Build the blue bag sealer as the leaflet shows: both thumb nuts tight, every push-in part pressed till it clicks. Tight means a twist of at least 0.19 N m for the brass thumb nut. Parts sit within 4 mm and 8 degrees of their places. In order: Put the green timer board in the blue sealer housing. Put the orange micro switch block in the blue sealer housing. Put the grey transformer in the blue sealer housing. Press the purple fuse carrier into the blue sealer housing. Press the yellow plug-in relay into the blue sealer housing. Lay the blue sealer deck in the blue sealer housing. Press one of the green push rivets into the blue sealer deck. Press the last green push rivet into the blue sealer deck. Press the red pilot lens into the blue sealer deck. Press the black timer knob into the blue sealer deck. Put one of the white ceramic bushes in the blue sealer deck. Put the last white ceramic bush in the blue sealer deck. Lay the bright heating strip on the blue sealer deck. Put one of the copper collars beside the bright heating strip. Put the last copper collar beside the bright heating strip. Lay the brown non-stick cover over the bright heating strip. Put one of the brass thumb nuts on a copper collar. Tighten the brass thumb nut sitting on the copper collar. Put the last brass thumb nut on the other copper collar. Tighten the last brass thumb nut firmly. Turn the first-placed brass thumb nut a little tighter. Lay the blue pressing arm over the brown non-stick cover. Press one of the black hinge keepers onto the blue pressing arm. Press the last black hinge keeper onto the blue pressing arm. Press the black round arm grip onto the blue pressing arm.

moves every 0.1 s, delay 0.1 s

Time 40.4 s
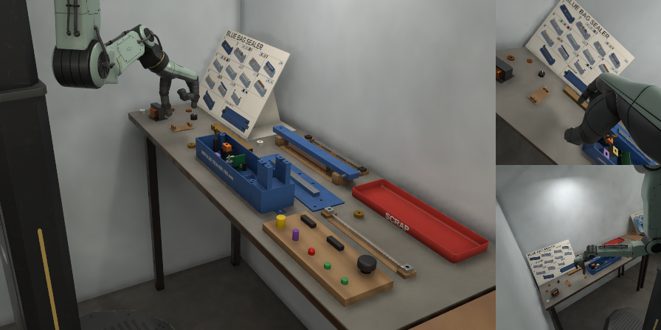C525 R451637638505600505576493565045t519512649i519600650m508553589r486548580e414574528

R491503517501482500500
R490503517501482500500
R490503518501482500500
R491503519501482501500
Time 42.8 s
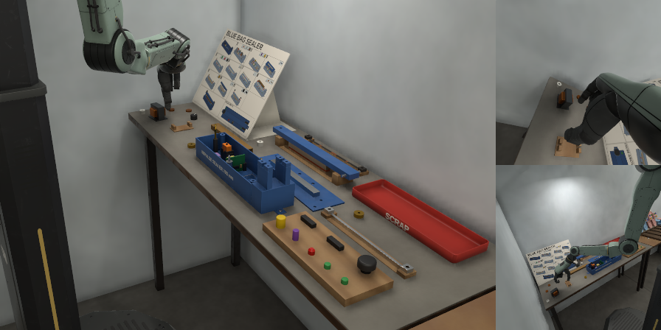C525 R435643673497599510477490597045t519512649i519600650m508553589r486548580e422575559

R497501510500492500500
R494503520501484500500
R493503524501482500500
R493503524500482500500
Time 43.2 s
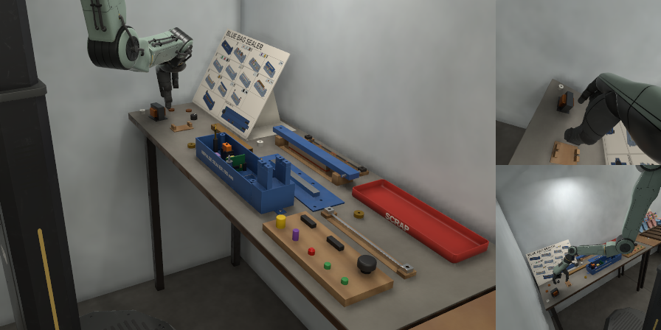C525 R433643677496599510466489593045t519512649i519600650m508553589r486548580e424573565

R493502524501482500500
R493503523501482501500
R493505520500484501500
R494505517501487500500
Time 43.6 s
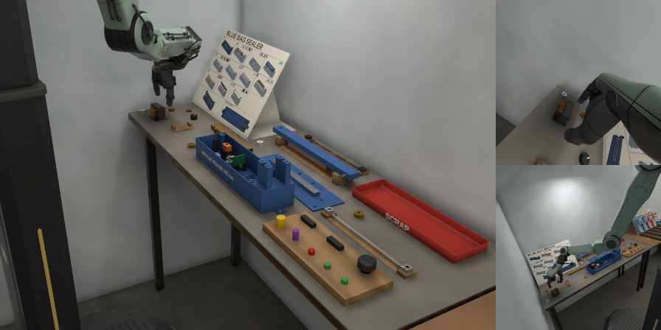C525 R430645688493599509441488580045t519512649i519600650m508553589r486548580e430567583

R497503510501492500500
hold
hold
hold
